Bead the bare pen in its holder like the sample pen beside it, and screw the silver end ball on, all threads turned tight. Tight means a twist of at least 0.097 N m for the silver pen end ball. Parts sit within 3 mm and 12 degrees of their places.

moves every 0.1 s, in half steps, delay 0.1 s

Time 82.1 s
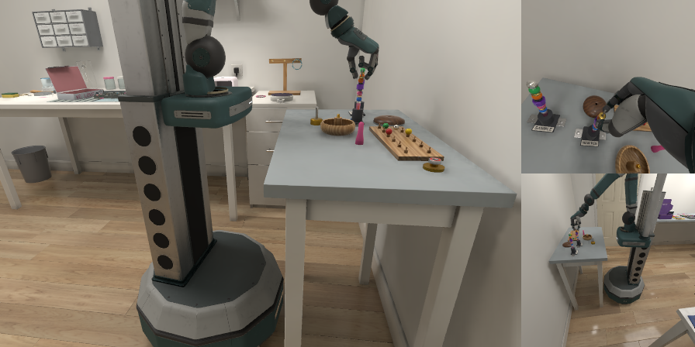C523 R576521487510594533588507453011t515528624i516564625m506544565e471421484

R500500498m500501504
R493496487500502500500m500501503
R487494473500506500500
R485498457500510500500t500500501m500500502
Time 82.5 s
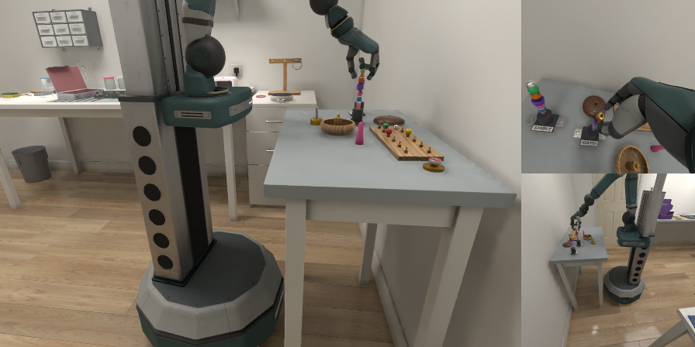C523 R576521486510594532587507452016t515525624i516569625m506545571e471421484

R492512445498510498500
R514538440494508497500
R532562440491504495500m500499501
R540576441491502495500
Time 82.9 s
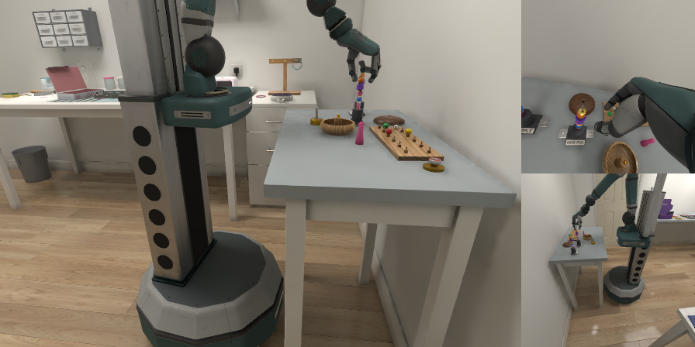C523 R575524476514594530584505446016t515525625i516569625m506544573e472421483

R536576442491504495500m500499501
R528568445494506497500m500500501
R521558451496506498500
R510540465498506498500
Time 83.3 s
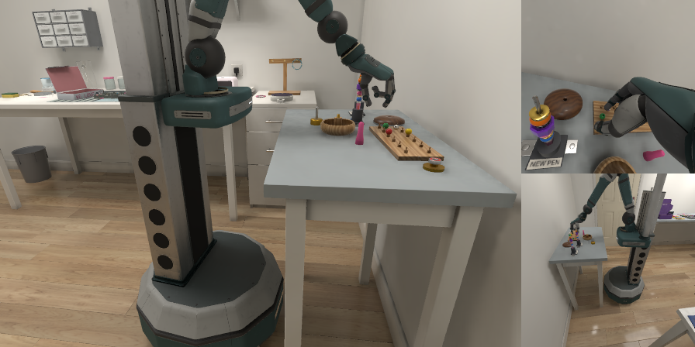C523 R583539465517595524583500444016t515525625i516569625m506543574e490425478

R504524477
R501510488
R501504494
hold
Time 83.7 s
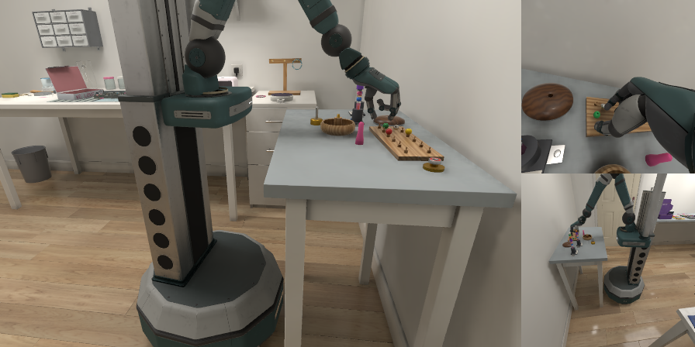C523 R585546459518596523581498442016t515525625i516569625m506544574e496428475

hold
hold
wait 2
R500510500
R498522500
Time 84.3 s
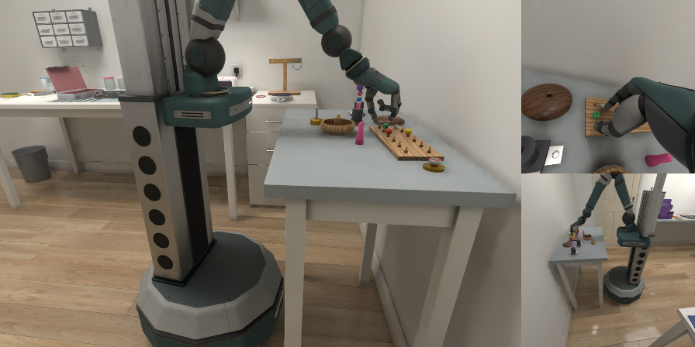C523 R585546459518596523581498442016t515525625i516569625m506544574e496428475

R498526500
R500522500
R500516502
R500508502
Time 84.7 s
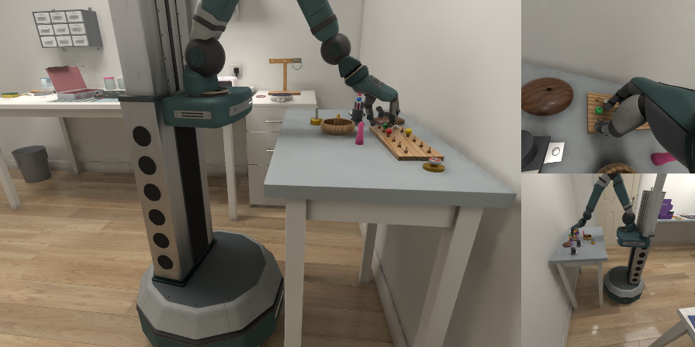C523 R584551459518596523581498442016t515525625i516569625m506544574e500430474

R498502504
R497502508500498500500
R497502510
R497502510500498500500
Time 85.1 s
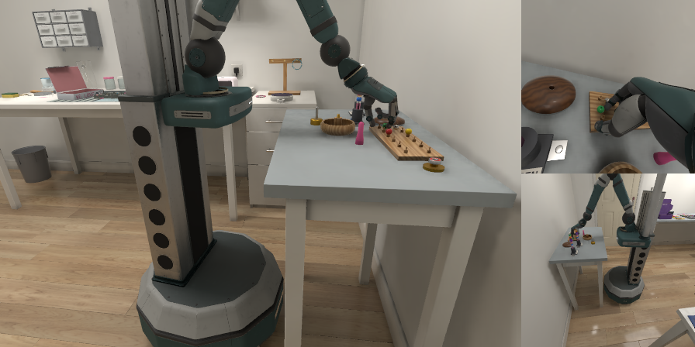C523 R584551460518596523582498442015t515526625i516569625m506544574e500430474

R499502510500498500500t500498500
R499502508500498500500
R498500504
R498496500t500497500
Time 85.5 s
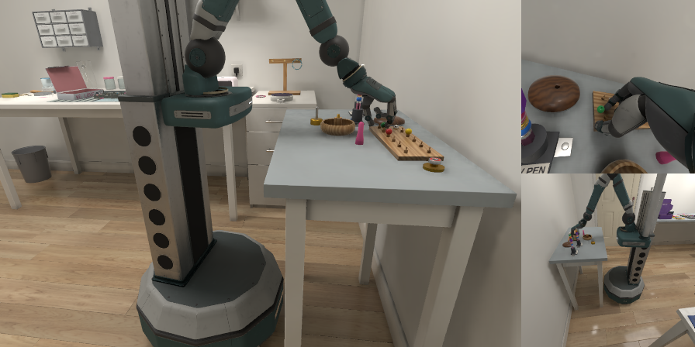C523 R584551462518596523583498444015t515526624i516569625m506544574e500430475

R500486498
R502474498t500499500
R504470500t500501500
R506474499
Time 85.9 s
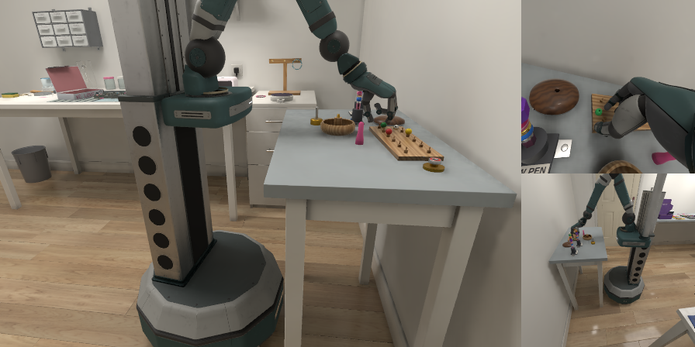C523 R584548462518596523582498443017t515524624i516569625m506544574e498429476

R504484500
hold
hold
hold
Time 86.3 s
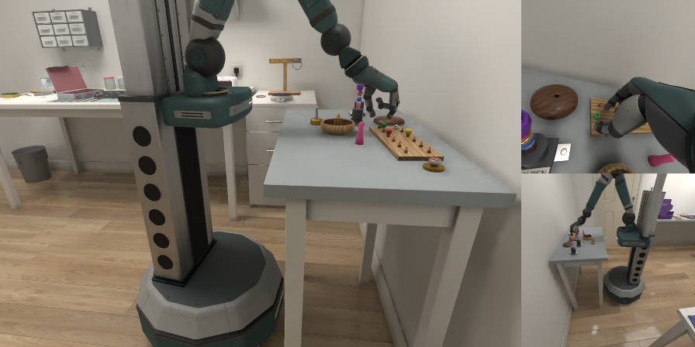C523 R585545462518596523583498444016t515525624i516569625m506544574e495428476

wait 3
R508506501t500502500i500498500
R514514502500498500500t500506499i500494499m500500498
R516522502t500502500i500499500m500500501
R512528503t500505499i500495499m500500499
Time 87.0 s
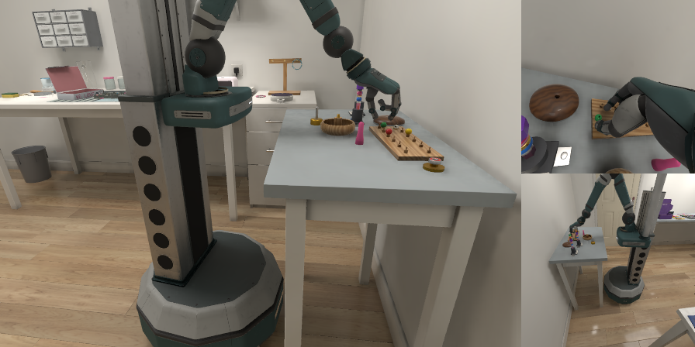C523 R587547462518596523583498444012t515528624i516566625m506544573e497429476

R506524501t500501500i500499500m500500501
R502516500t500504499i500495499m500500498
R500508500t500497501i500502501m500500501
hold
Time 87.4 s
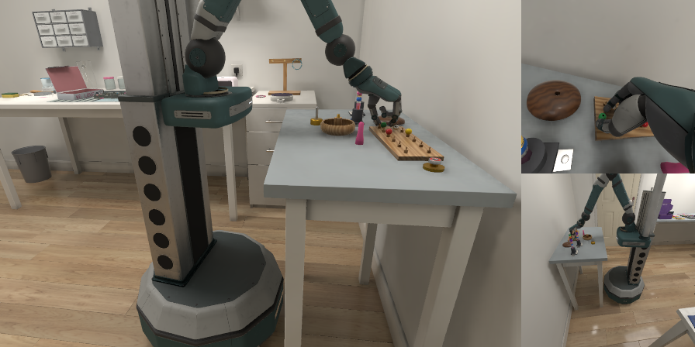C523 R588551463518596523583498444007t515531624i516563625m506543573e502431475

hold
Ri499501500
Rt500505500i500495500
hold
Ri500494500
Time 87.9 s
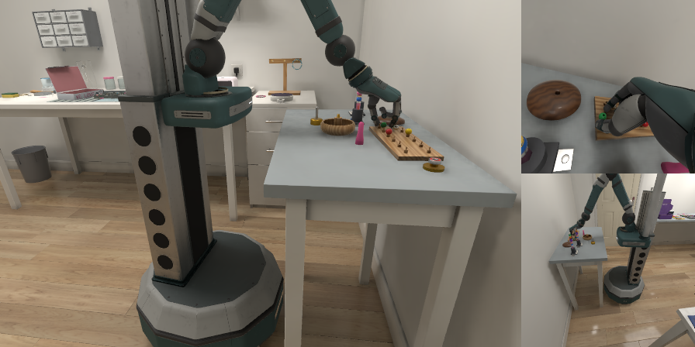C523 R588551463518596524583498444009t516530625i515564626m506543574e502431475

Rt499505500i500494500
Ri500494500
Rt500502499i501497499
Rt500506497i501494497m500500498
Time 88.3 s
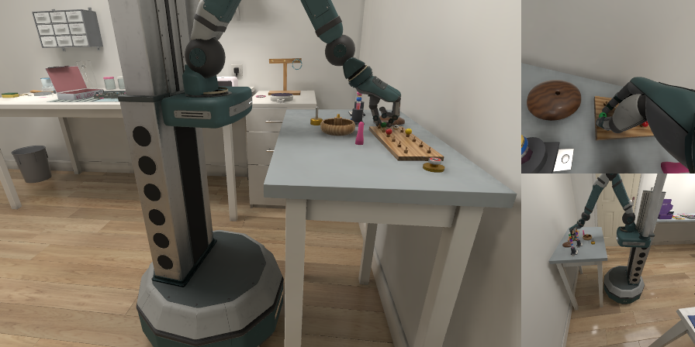C523 R588551463518596524583498444003t515533625i515560627m506544574e502431475

Ri501493497m500500497
Rt500508498i501493498m500500497
Rt501507499i501494499m500500497
R500498500t501505499i501496499m500500497
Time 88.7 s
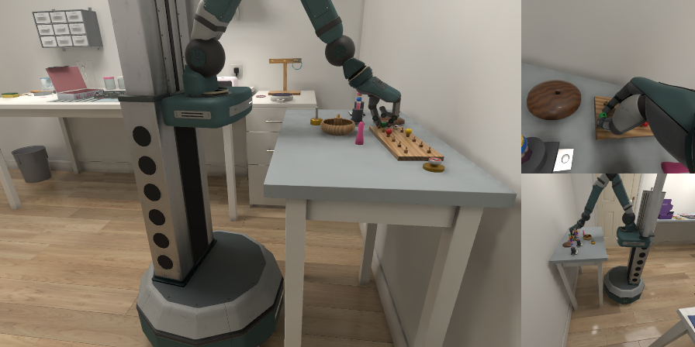C523 R588551463518596524583498444003t515533624i516559625m506544571e502431475

R500490500m500500497
R500478500
R498456502i500495499
R496436504500498500500
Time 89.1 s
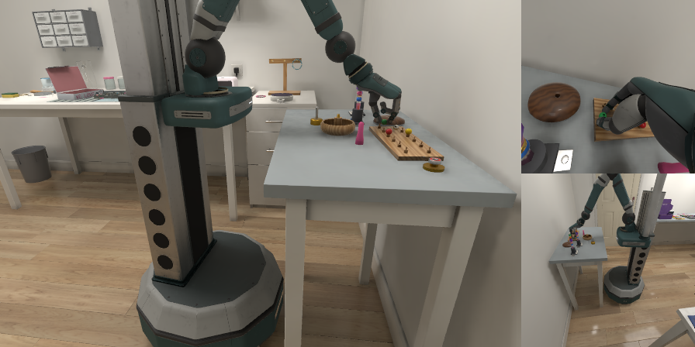C523 R588548463518596524583498444003t516533624i516559626m506544568e501430475

R491414511
R488400519500496500500
R481396530500494500500
R474402539500492500500
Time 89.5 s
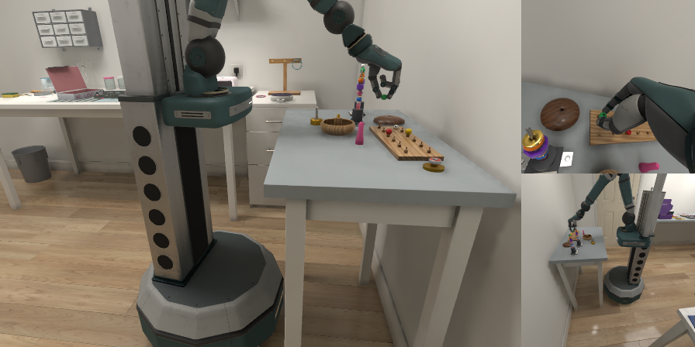C523 R586529466517596524584498446003t516534624i516560626m506544568e487424479

R467412552500490500500
R461426563500486502500t500505499i501494498
R459452567500486502500t500506499i501493498m500500499
R461476563500486500500t500507498m500500498
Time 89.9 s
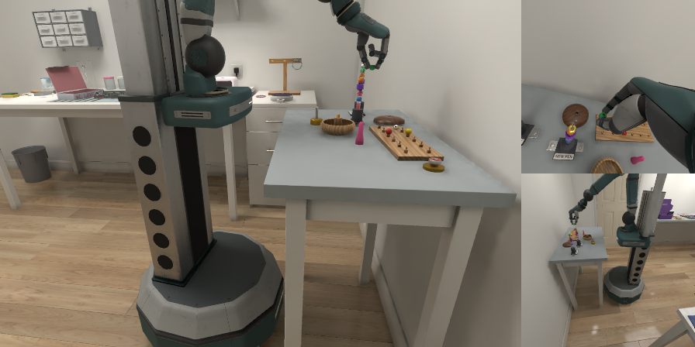C523 R578512477515596525588498453003t515533624i516559626m506544568e468420483

R471492549500488500500t501508498i501493498
R482500534t501507498i501494498m500501498
R494502517502496502500t501505499
Rt501504499i501495498m500500501
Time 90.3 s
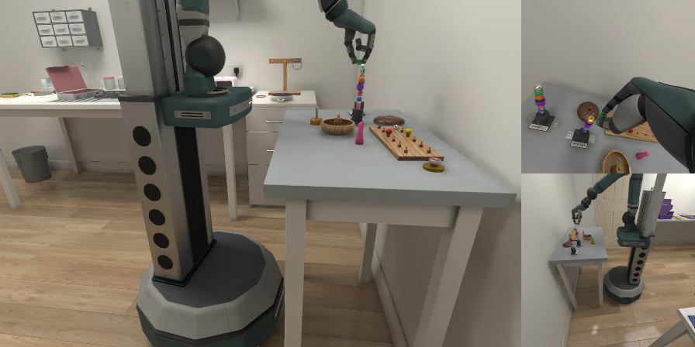C523 R573510485514596526591498459003t515534624i516559626m507544566e460420484

R500500502
Rt501505499
Ri500496499m500500501
R500500500500500500500
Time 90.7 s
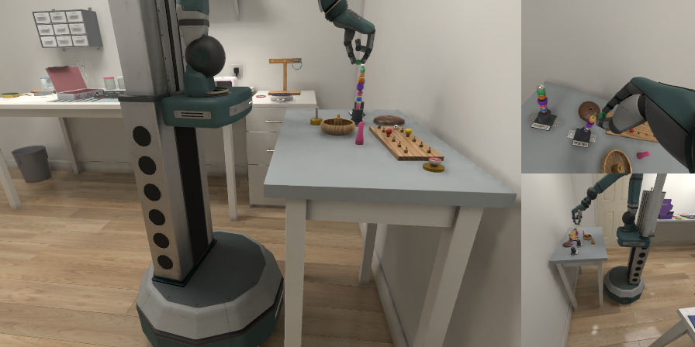C523 R572510486513596526592498460003t516533625i516559625m507544567e460420484

hold
hold
R509502505500498500500
R517506510
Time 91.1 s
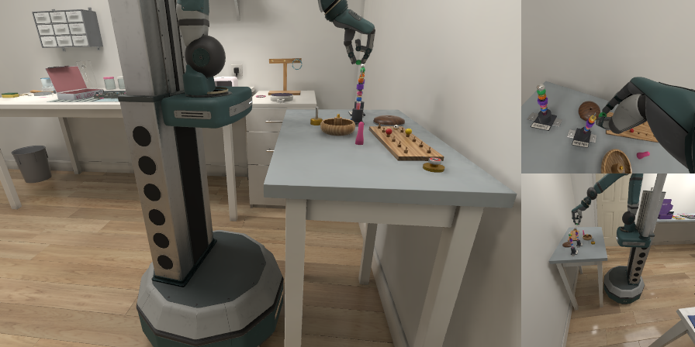C523 R573510486513596526592498460003t516533625i516560626m507544568e460420484

R521510510500498500500
R517514508500498500500
R509516507
R502516504
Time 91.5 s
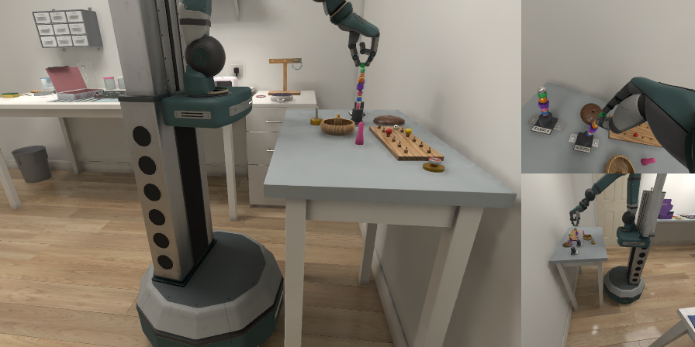C523 R576513488512596526592499462003t516533625i516560626m507544568e464420484

R500518500
R500520498
R500520498
R498516498
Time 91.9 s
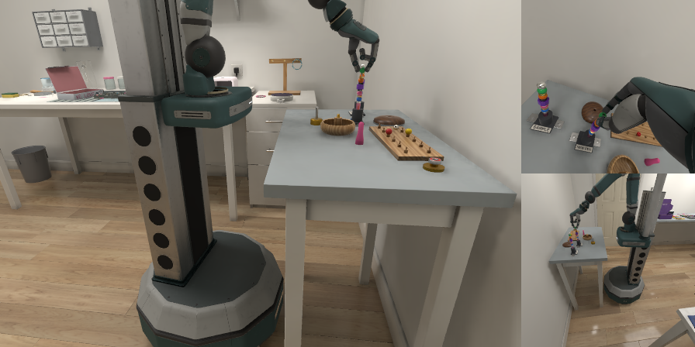C523 R577516488513596526592498462003t516533625i516560626m507544568e467420484

R498510500
hold
R500500500
hold
Rt500505499i501495499
Rt499499500i500502501m500500501
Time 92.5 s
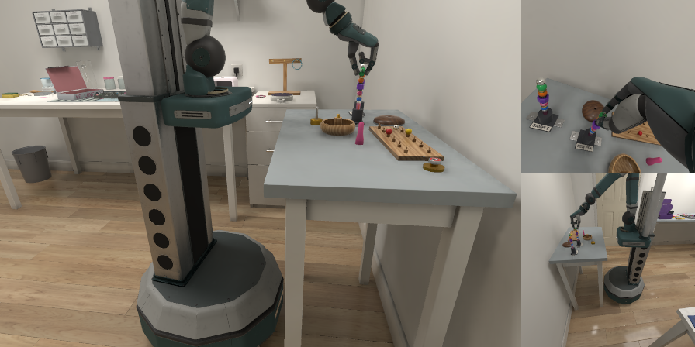C523 R576518488513596526592498462003t516533625i516560626m507544568e468420484

Rt499484502i499519502m500500502
Rt499473502i498532501m500499504
Rt500459498i499538497m500499504
Rt501468497i501522498m500499504
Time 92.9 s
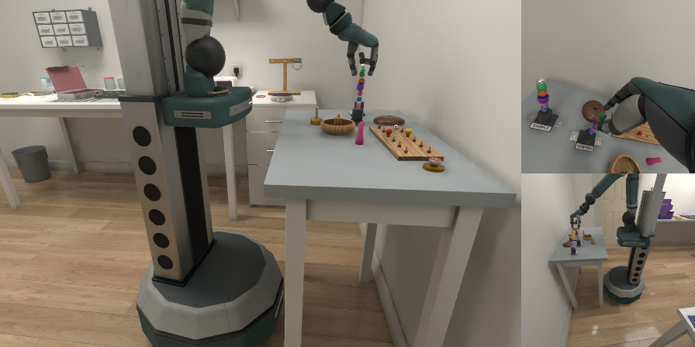C523 R576518488513596526592498462025t515520627i514577628m507544570e468420484

Rt500480496i501516496m500500503
Rt500492498i501508498
hold
hold
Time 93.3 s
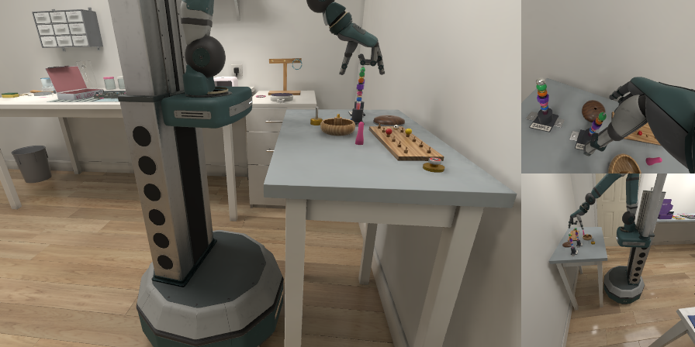C523 R576518488513596526592498462070t515489623i515604624m507543574e468420484

Rt500509501i500495502
Rt500511501i500488502
Rt500513500
Rt500511496i500488496
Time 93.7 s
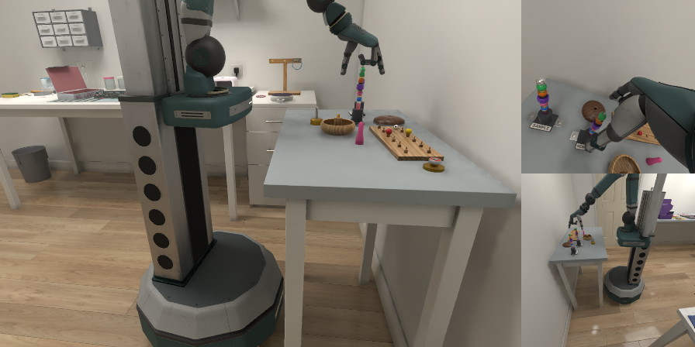C523 R576518488513596526592498462061t515495624i515600625m507543574e468420484

Rt500511490i500490491
Rt500513483i500487483
Rt501510486i501489486
Rt501511491i501490491
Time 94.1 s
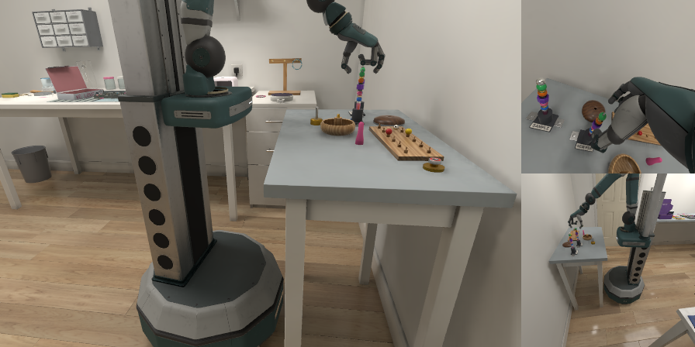C523 R576518488513596526592498462037t516511615i515583616m507543574e468420484

Rt501510497i502490497
Rt500505499i500494499
Ri501495500
Ri500497500
